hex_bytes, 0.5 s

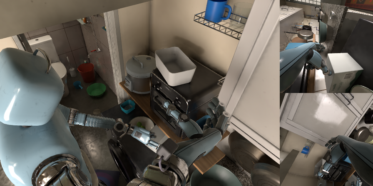R 117 324 295, -23 -7 97, 94 26 24, 108, tips 16 23 126, 25 155 127, 7 155 127, -11 156 122, -28 156 103. L 50 1024 640, 46 70 55, -76 -1 65, 108, tips 11 -51 130, 27 -183 112, 6 -185 121, -9 -63 73, -21 -60 64. Camera 1145, -2 69 72, 100 3 0

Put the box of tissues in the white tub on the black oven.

8018058068037FF8000008008008008008008008008008008008008008008008007699158318308347F90008057F0800800800800800800800800800800800800800
